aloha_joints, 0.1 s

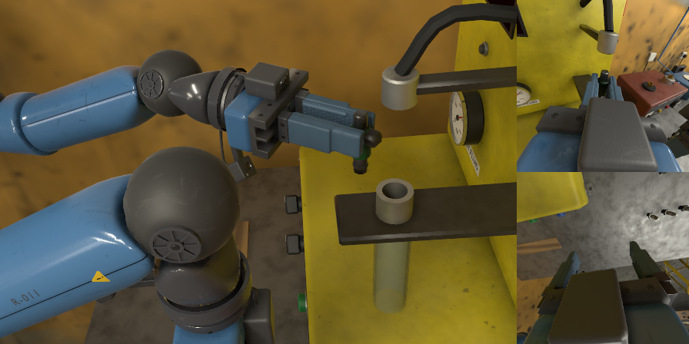R joints 0 49 65 0 -114 0, 682 -216 264, 0 0 -100, 0 -100 0, 94. L joints -15 36 74 31 -27 -30, 813 -33 396, 88 -47 -5, -48 -88 -2, 19. Torso joints 817. Camera 767 -487 738, -9 76 -64, 99 2 -12
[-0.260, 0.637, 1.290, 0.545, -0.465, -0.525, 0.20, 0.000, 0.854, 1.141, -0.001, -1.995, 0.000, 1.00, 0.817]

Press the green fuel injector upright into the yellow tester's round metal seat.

[-0.265, 0.676, 1.215, 0.575, -0.432, -0.561, 0.00, 0.000, 0.855, 1.139, -0.001, -1.994, 0.000, 1.00, 0.817]
